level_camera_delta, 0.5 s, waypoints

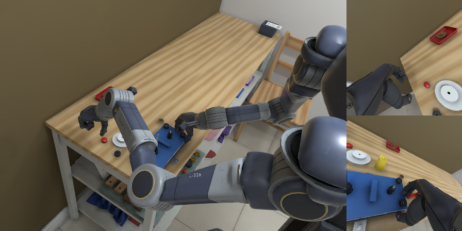R 153 767 751, -6 100 5, -44 -7 90, 48, tips 15 15 124, 24 78 125, 6 78 125, -9 39 63, -21 39 57. L -172 715 678, 0 100 0, 85 0 -52, 39, tips 15 -20 124, 24 -73 125, 6 -74 125, -10 -40 66, -22 -39 59. Base. Camera 820, 10 66 74, 99 -15 0

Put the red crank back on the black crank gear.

R502469525499476497499t500500500i500500500m500499500r500500503l500500502 L500500500500500500499t500500500i500500500m500500500r500500499l501500499 B500500500
